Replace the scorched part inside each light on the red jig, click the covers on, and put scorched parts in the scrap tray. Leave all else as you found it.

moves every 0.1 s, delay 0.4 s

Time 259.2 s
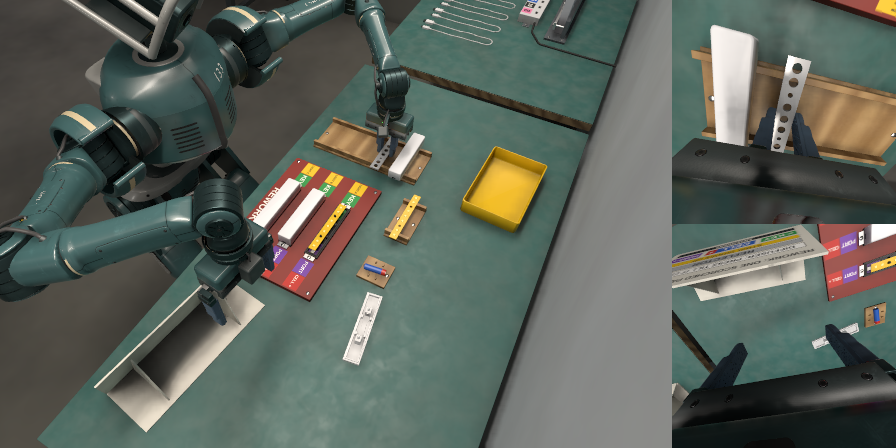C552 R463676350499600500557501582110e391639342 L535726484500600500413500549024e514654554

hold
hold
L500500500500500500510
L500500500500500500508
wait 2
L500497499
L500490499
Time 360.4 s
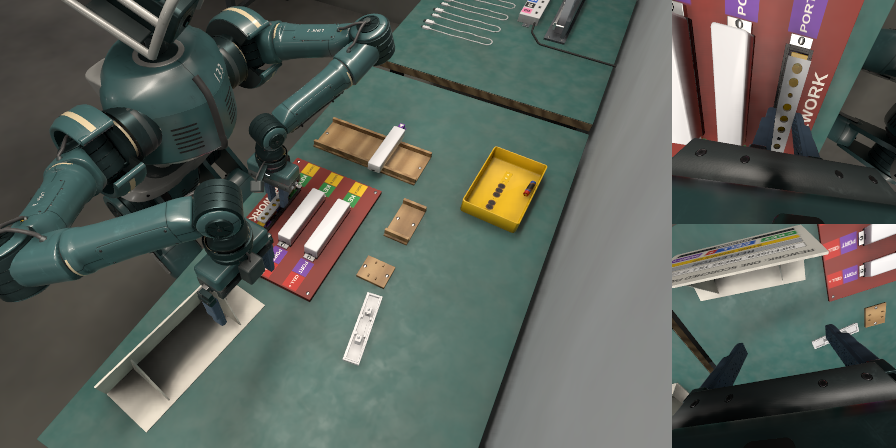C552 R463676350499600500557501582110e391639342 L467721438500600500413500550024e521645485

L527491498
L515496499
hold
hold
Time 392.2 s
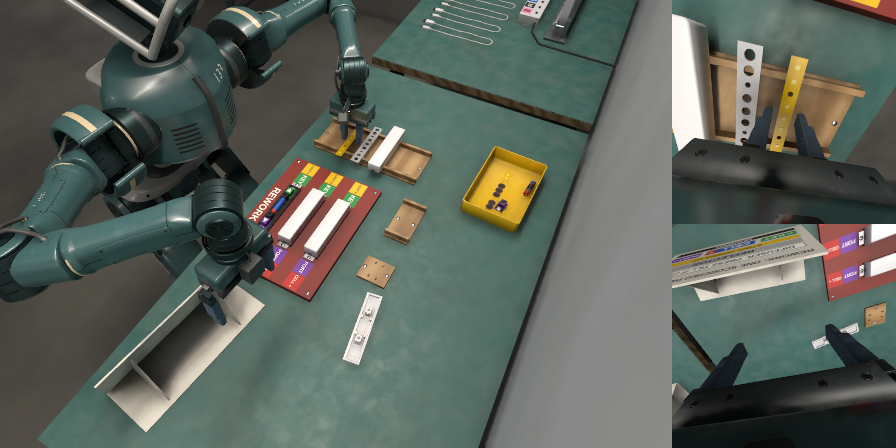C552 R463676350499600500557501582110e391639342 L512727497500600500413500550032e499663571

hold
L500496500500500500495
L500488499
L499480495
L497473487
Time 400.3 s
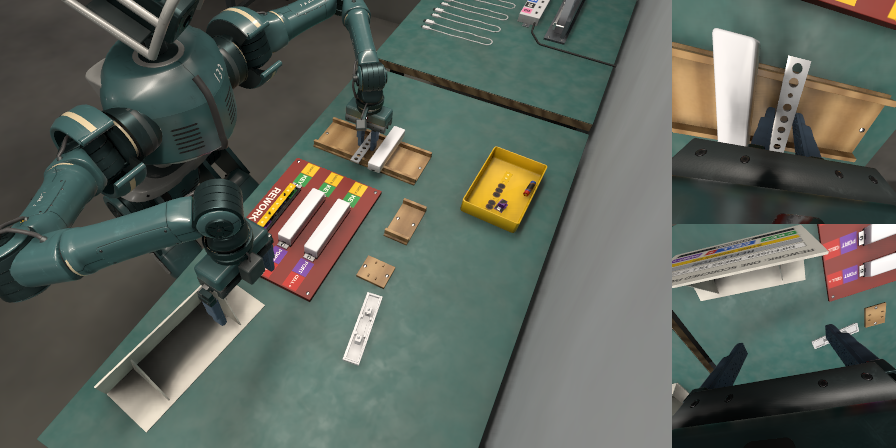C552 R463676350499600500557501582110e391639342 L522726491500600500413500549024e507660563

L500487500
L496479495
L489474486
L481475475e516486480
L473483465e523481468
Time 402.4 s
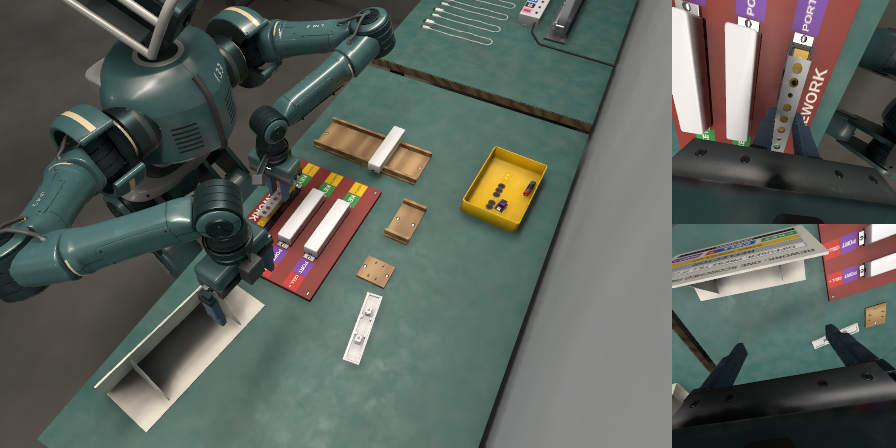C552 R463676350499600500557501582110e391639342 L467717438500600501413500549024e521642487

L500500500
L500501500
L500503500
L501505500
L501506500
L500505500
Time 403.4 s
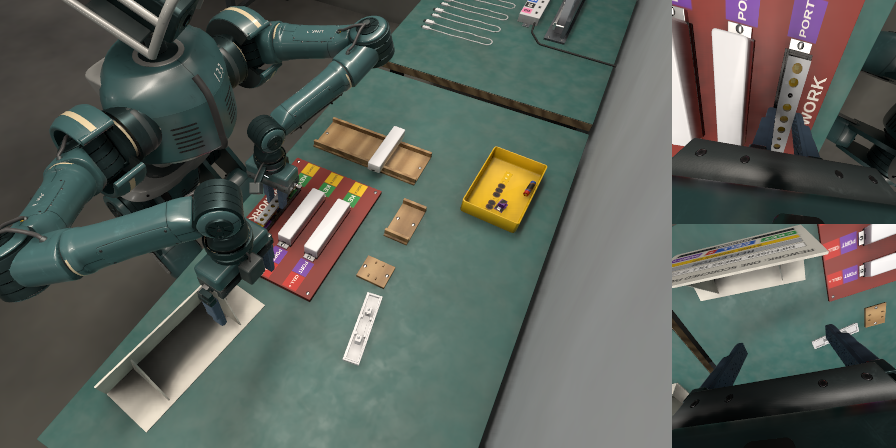C552 R463676350499600500557501582110e391639342 L466722437500600500413500549024e521645483

hold
L500501500500500500524
hold
L500500500
hold
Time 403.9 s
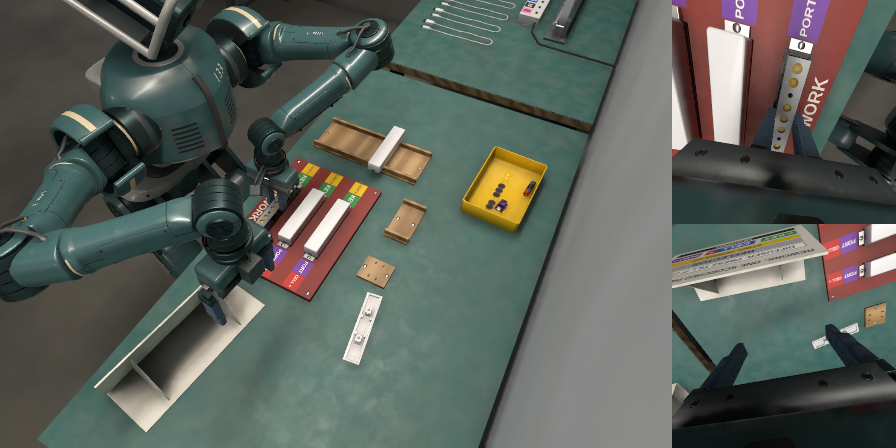C552 R463676350499600500557501582110e391639342 L466723437500600500413500549024e521646483

hold
hold
L500499500
L500492500
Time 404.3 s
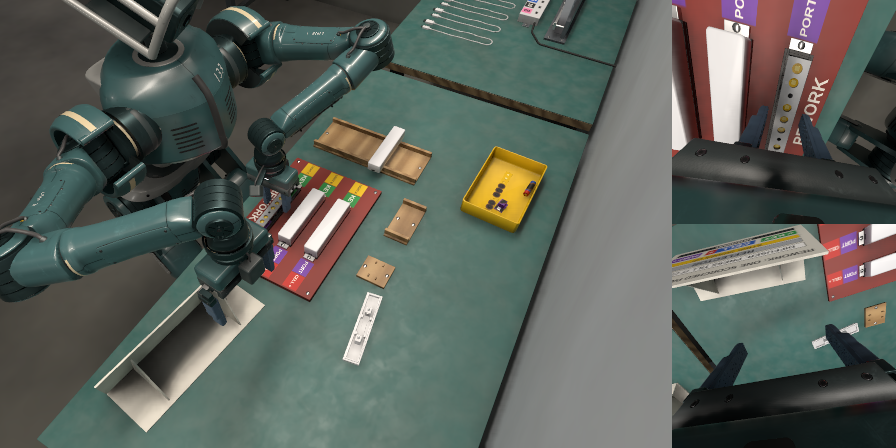C552 R463676350499600500557501582110e391639342 L466723437500600500413500549048e521646483

L502484502
L512480508
L524480516
L536486524
L543494529
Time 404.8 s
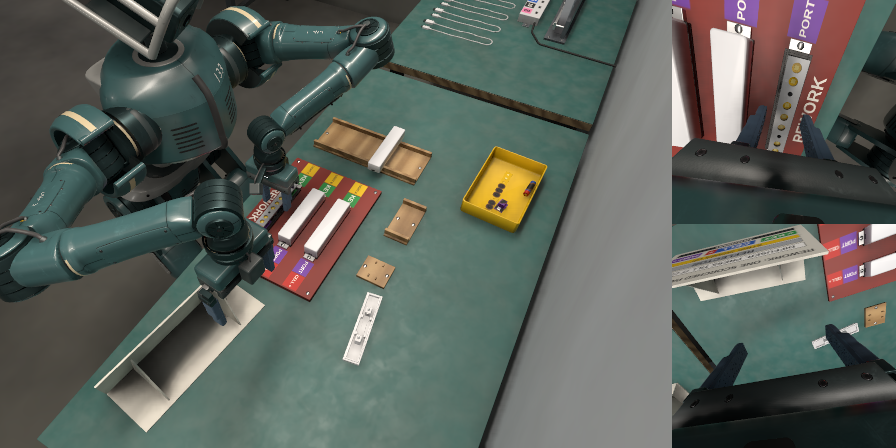C552 R463676350499600500557501582110e391639342 L466721437500600500413500549048e521645483

L546499531e504504562
L546499532
L546499532
L547500532
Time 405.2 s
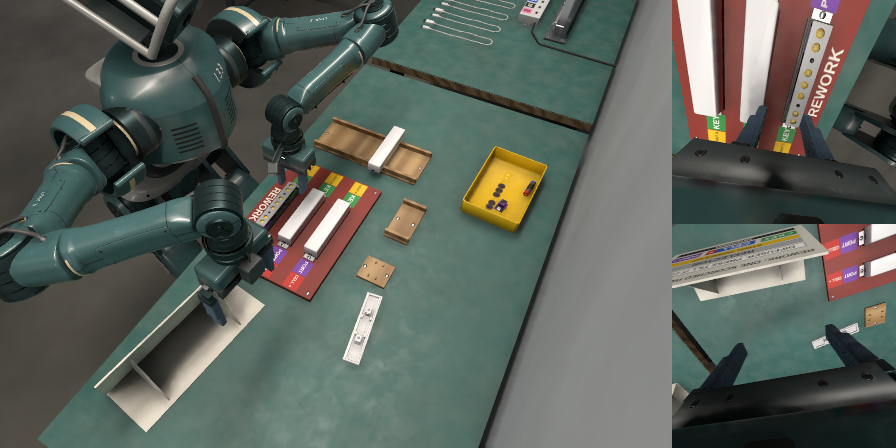C552 R463676350499600500557501582110e391639342 L478714445500600500413500549048e524642498

L547501531
L546500531
L546500532e484508538
L547501532
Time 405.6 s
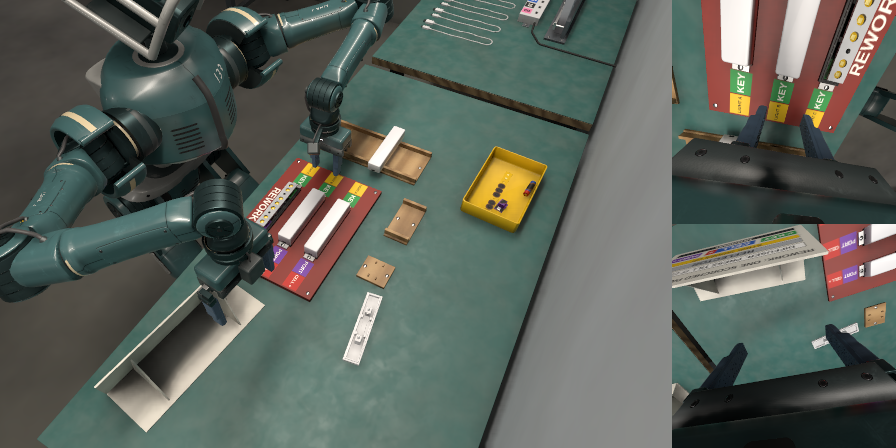C552 R463676350499600500557501582110e391639342 L498713459499600500413500549048e524646525

L545502530500501499500
L541504528
L529506520
L518508512
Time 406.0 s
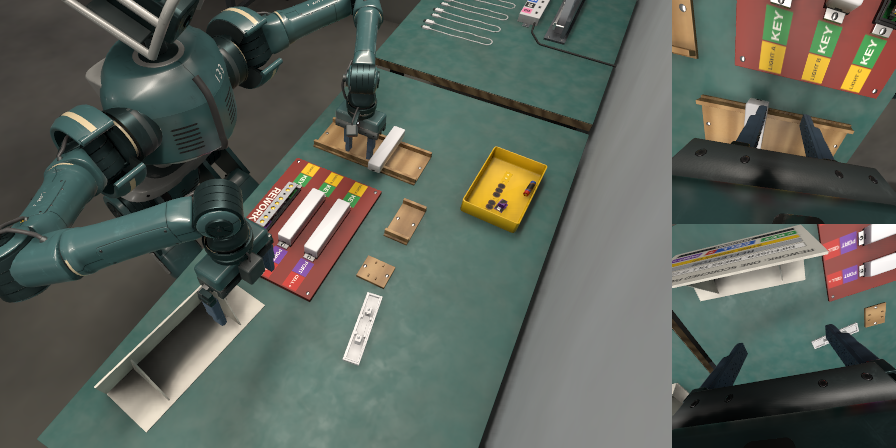C552 R463676350499600500557501582110e391639342 L518713473499600500413500549048e518651546

L509506505
hold
hold
hold
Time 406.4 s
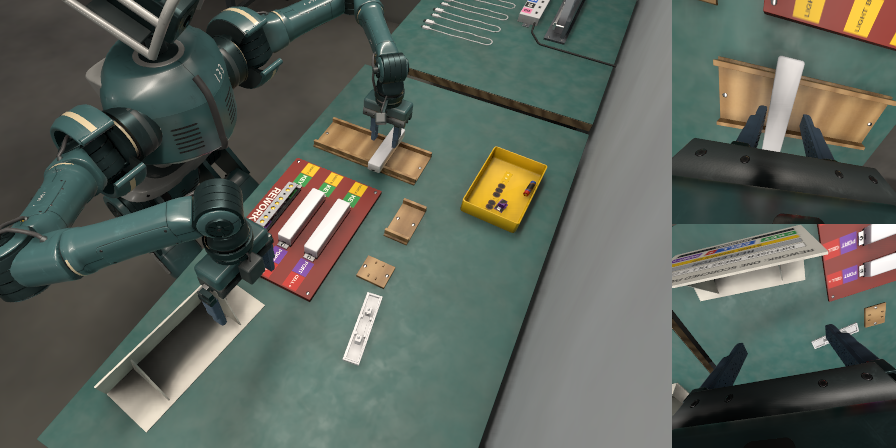C552 R463676350499600500557501582110e391639342 L534716483500600500413500550048e513655555

L500507500
L500514500500499500500
L500516500
L499514500
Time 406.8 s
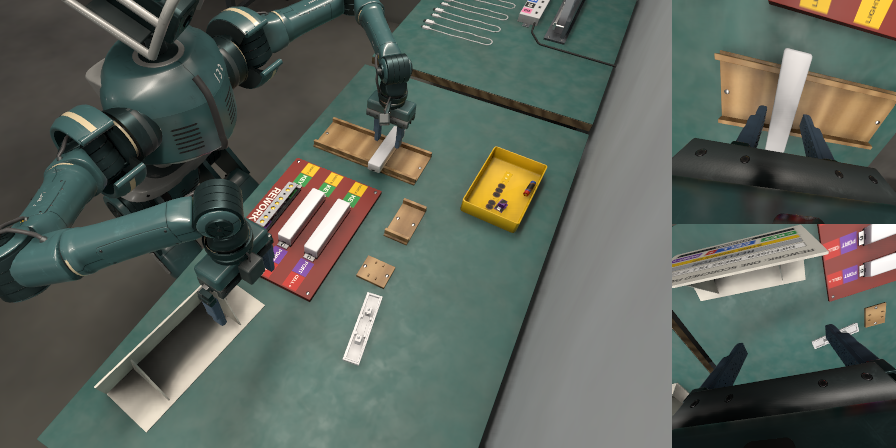C552 R463676350499600500557501582110e391639342 L535717484500600500413500550048e513655555

L499509500
hold
hold
hold
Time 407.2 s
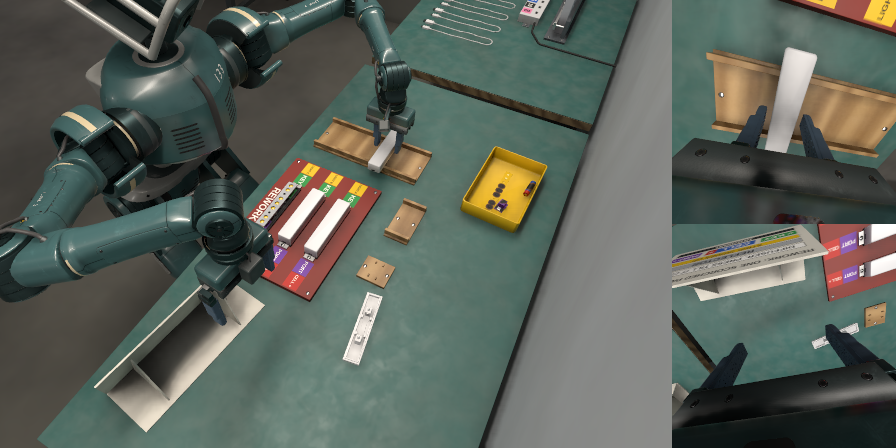C552 R463676350499600500557501582110e391639342 L535722484500600500413500549048e513656555

L500500500500500500475
hold
hold
hold
hold
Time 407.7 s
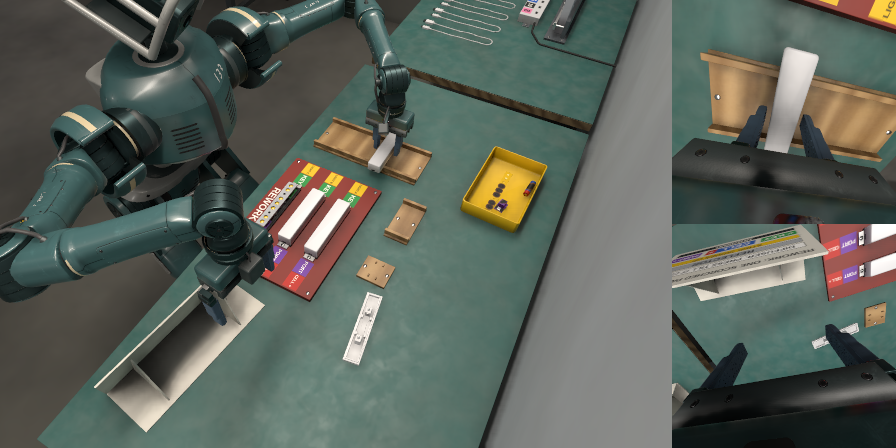C552 R463676350499600500557501582110e391639342 L535724484500600500413500549048e514657555

hold
L500495500
L500487500
L493480495
L481478487e503488494
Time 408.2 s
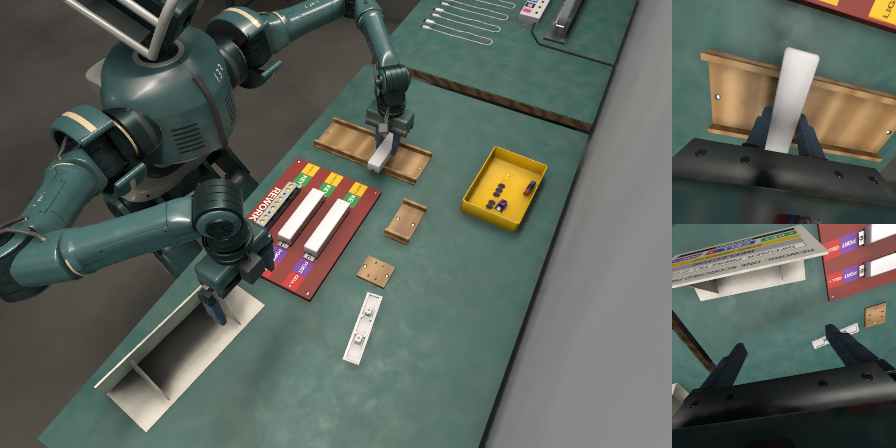C552 R463676350499600500557501582110e391639342 L535724484500600500413500549033e514657555

L469482478
L460490473
L456496470
L454499468
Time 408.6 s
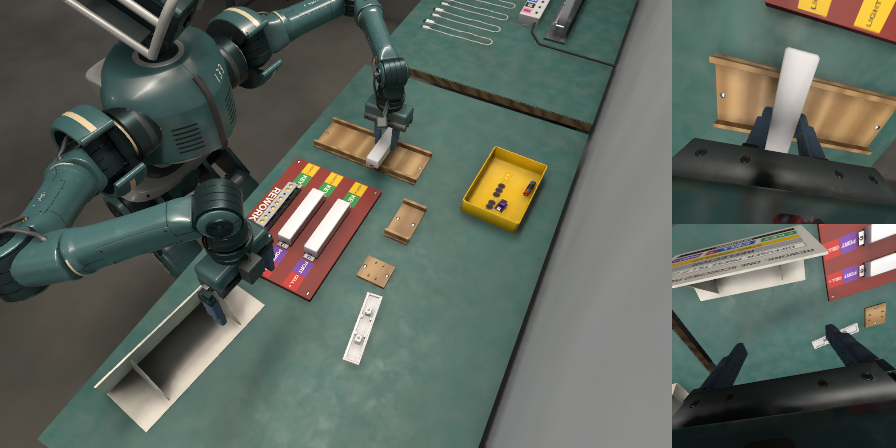C552 R463676350499600500557501582110e391639342 L533718482500600500413500549033e513656555

L453500468
L453500468e514485454
L454500469
L454500468
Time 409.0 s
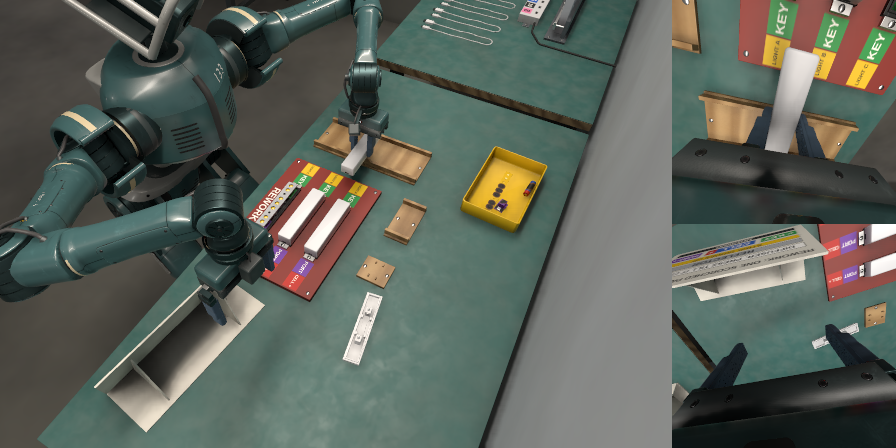C552 R463676350499600500557501582110e391639342 L518714472501600500413500549033e518651547

L454500468
L454500469
L455501469e495492439
L457503470e490493441
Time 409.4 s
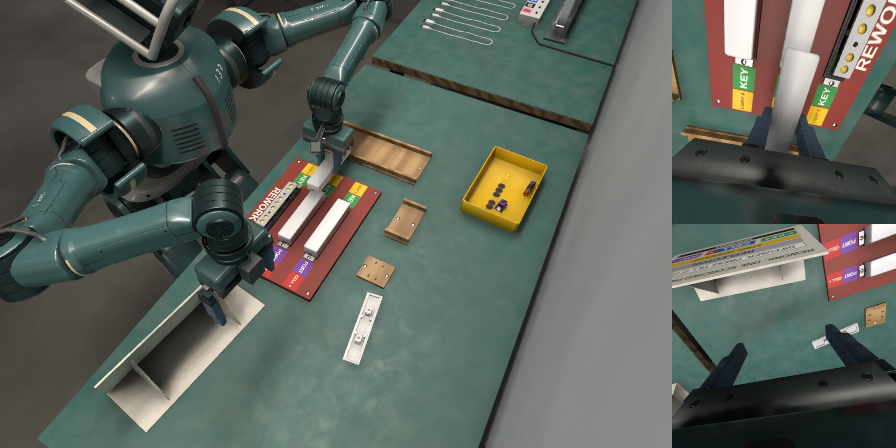C552 R463676350499600500557501582110e391639342 L495714457501600500413500549033e524645527

L464505475
L477508484
L488508491
hold
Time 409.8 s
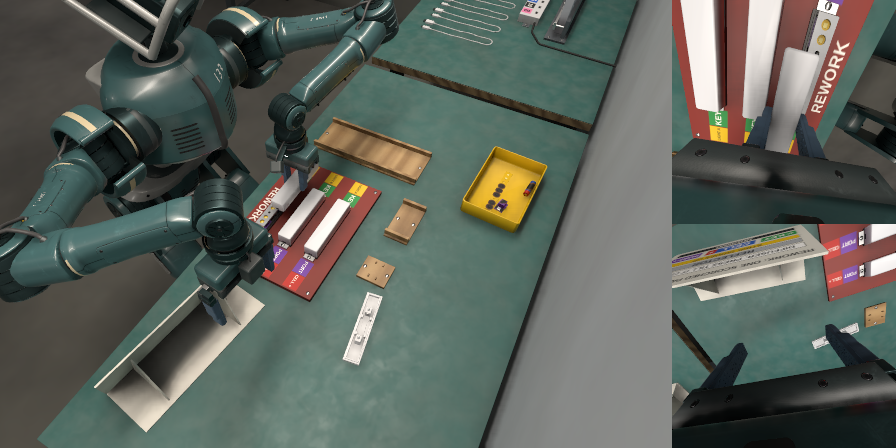C552 R463676350499600500557501582110e391639342 L477714445500600500413500549033e524642500

hold
hold
hold
L500503500
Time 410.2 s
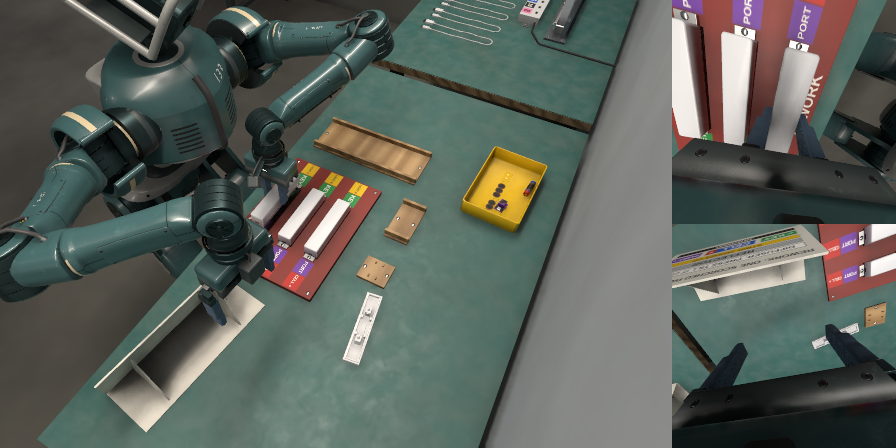C552 R463676350499600500557501582110e391639342 L466717437500600500413500549033e520642484

L500506500
L500509500
L500510500
L500510500
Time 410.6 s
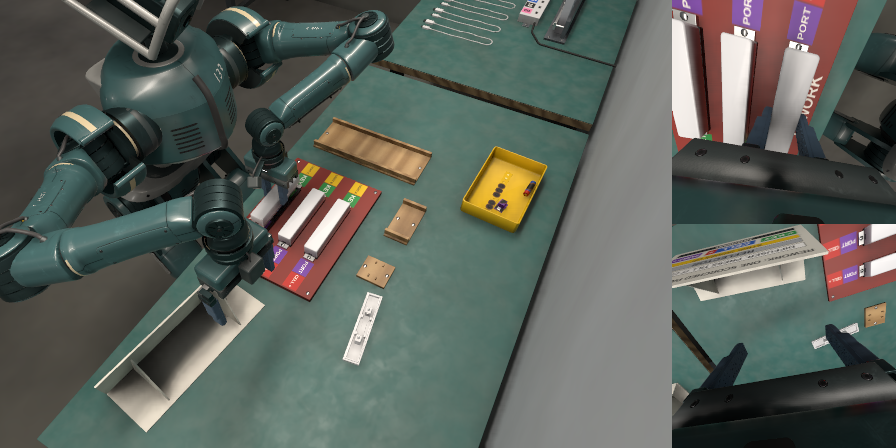C552 R463676350499600500557501582110e391639342 L466717437500600500413500549033e520642484

L500509500
L500507500
L500507500
L500507500
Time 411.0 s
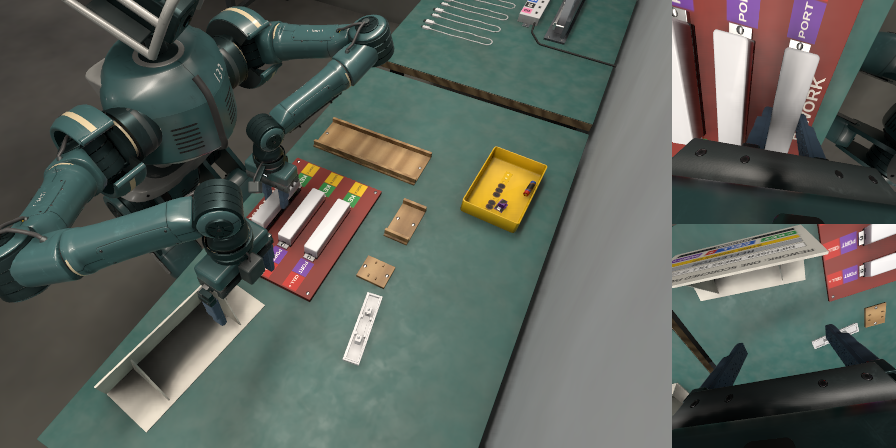C552 R463676350499600500557501582110e391639342 L466721437500600500413500549033e521644483

L500508500
L500512500
L500514500
L500514500
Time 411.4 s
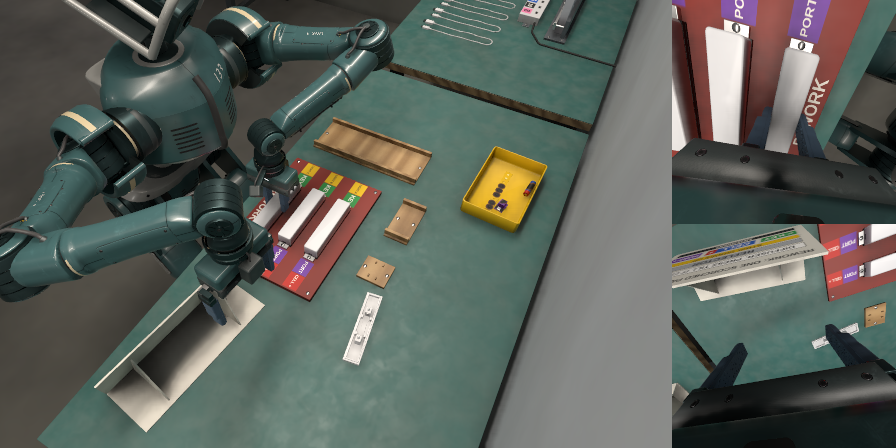C552 R463676350499600500557501582110e391639342 L466724437500600500413500549033e521646482

L500513500
L500509500
L500504500
L500501500
L500499500
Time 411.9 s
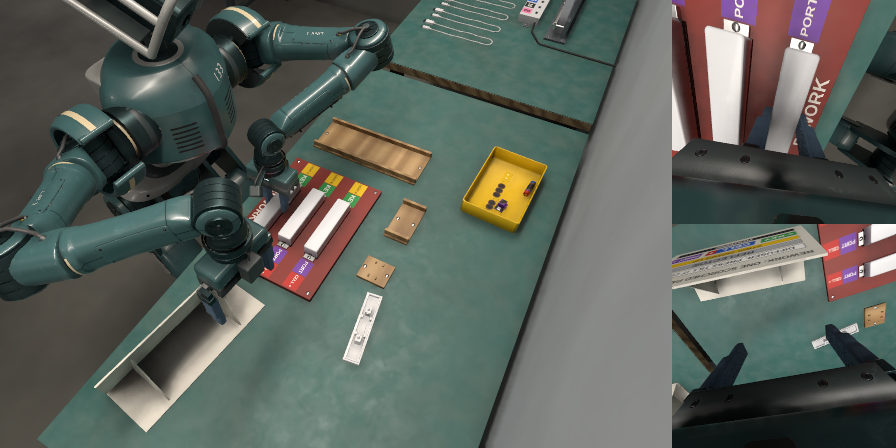C552 R463676350499600500557501582110e391639342 L466724437500600500413501549033e521646482

L500498500
hold
hold
L500500500500500500500
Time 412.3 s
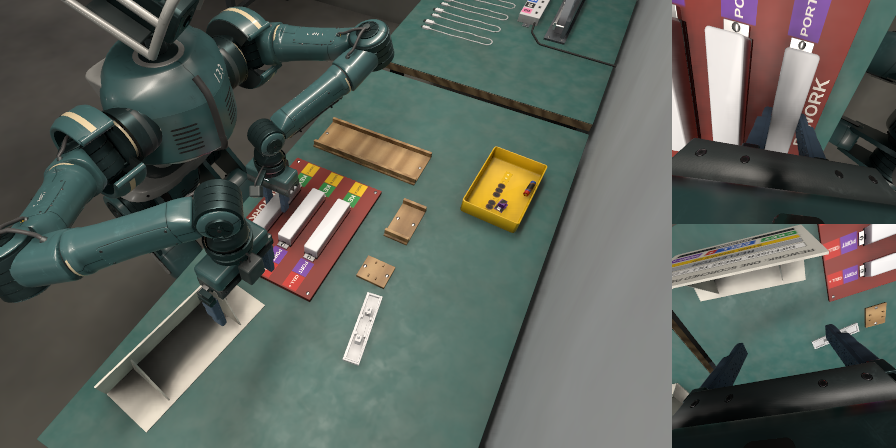C552 R463676350499600500557501582110e391640342 L466724437500600500413501549033e521646482

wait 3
L500500500500500500510
L500500500500500500509
hold
hold
L500497500
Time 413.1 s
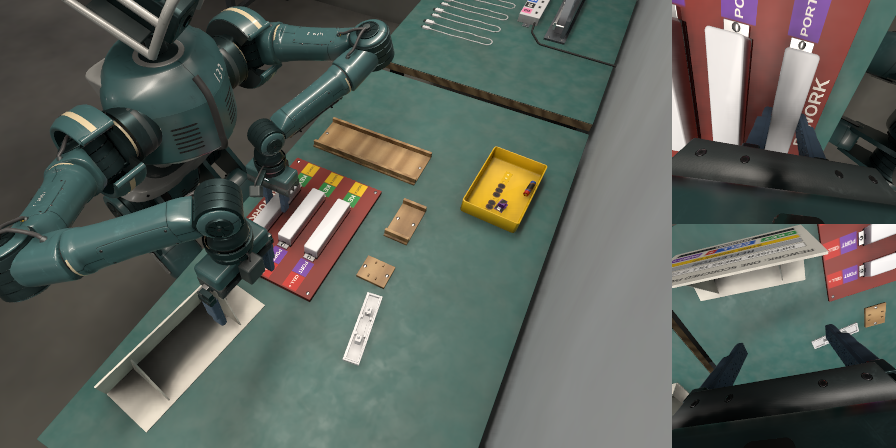C552 R463676350499600500557501582110e391639342 L466724437500600500413501549034e521646482

L500489500
L502483502
L508480505
L517481512
L528486520
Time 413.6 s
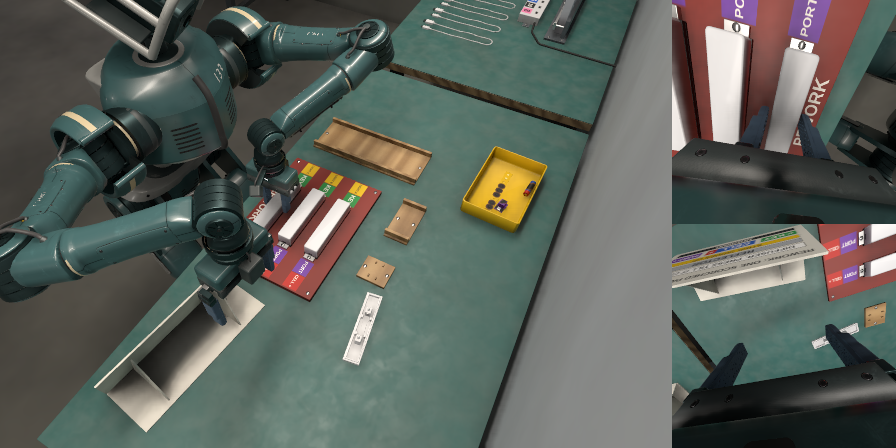C552 R463676350499600500557501582110e391639342 L466723437500600500413501549042e521646483

L537493526
L541498529501500500500
L541499530
L541498532e497505559
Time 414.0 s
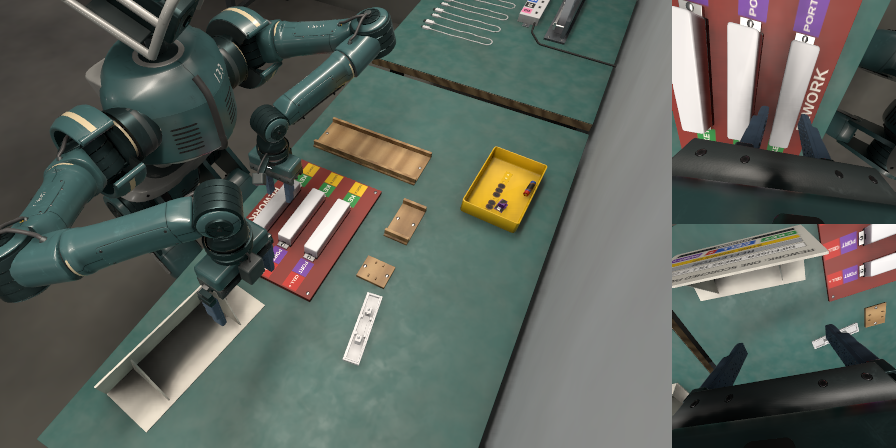C552 R463676350499600500557501582110e391639342 L470715439500600499413501549042e522642490

L539497534e492506557
L536496535e489509557
L535495537e484510555
L533493539
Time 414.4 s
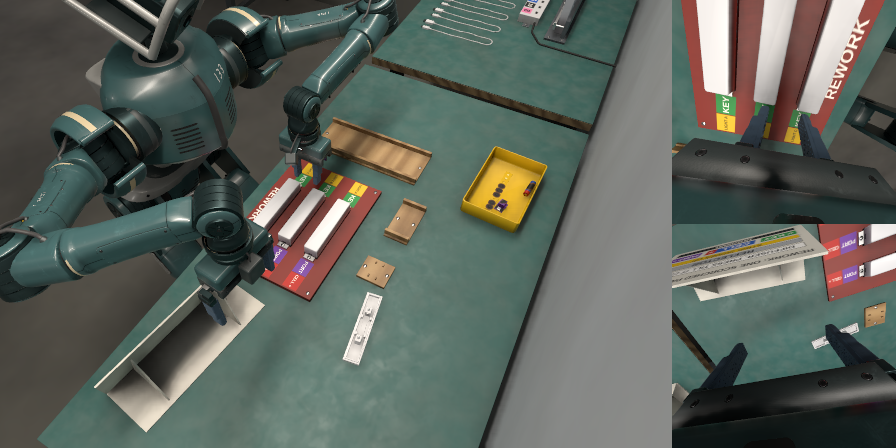C552 R463676350499600500557501582110e391639342 L486713451500600500413500549042e526644514

L530492539
L527491538
L523492534
L516494524
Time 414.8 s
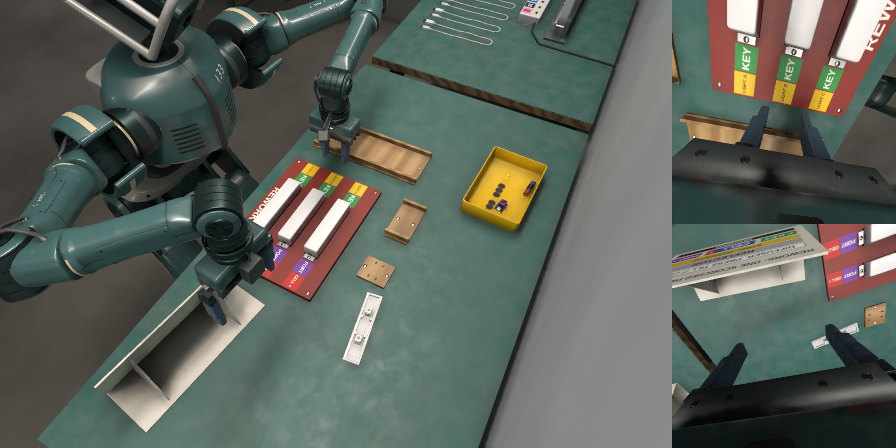C552 R463676350499600500557501582110e391639342 L503712467500600500413500549042e521648539

L510497515
L505499506
hold
hold
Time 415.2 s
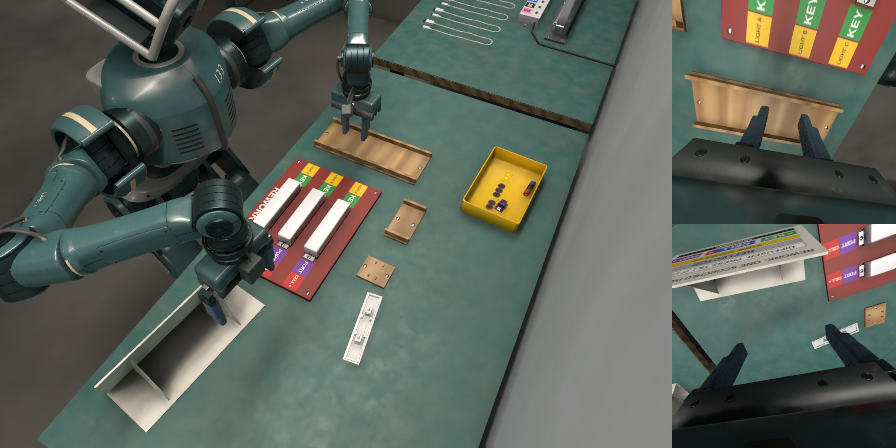C552 R463676350499600500557501582110e391640343 L514708483500600499413500549042e511654558

hold
hold
hold
hold
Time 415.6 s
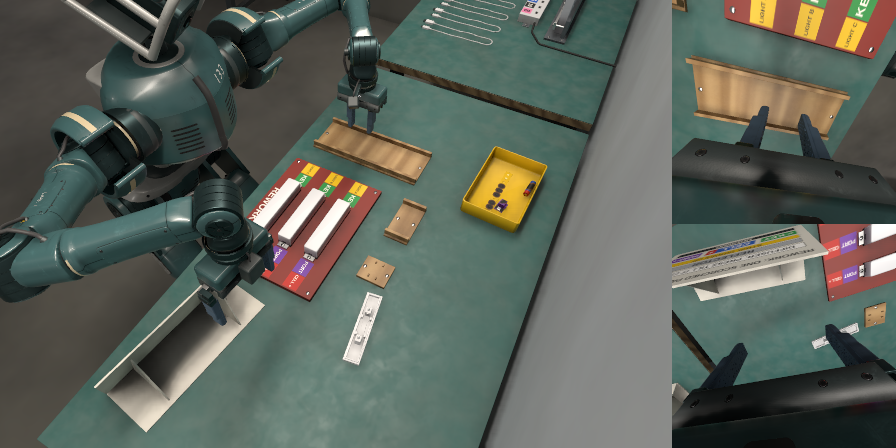C552 R463676350499600500557501582110e391640343 L517707487500600500413500549042e508656561

hold
hold
hold
hold
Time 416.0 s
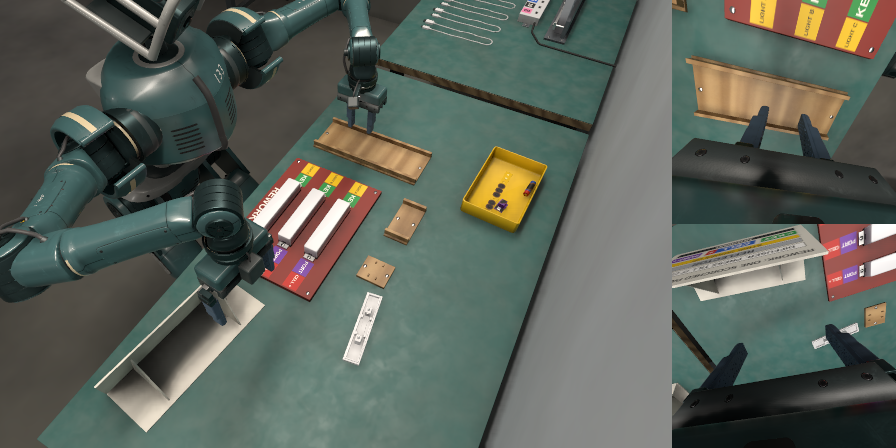C552 R463676350499600500557501582110e391640343 L517707487500600500413500549042e508656561

hold
hold
hold
hold
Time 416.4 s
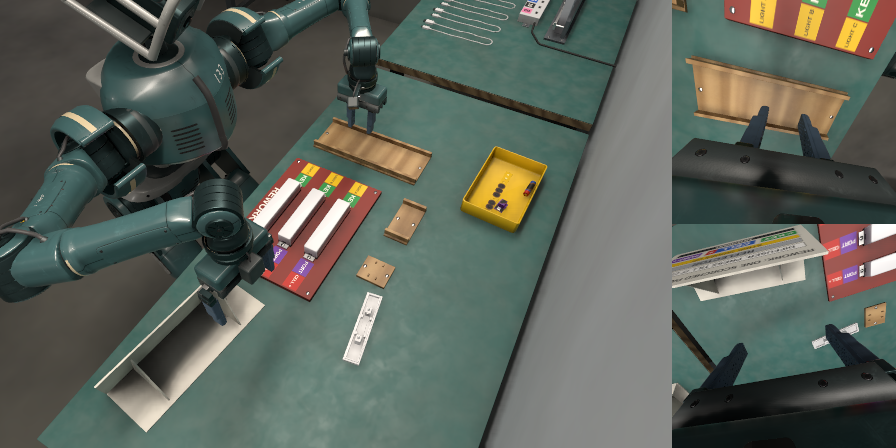C552 R463676350499600500557501582110e391640343 L517707487500600500413500549042e508656561

done
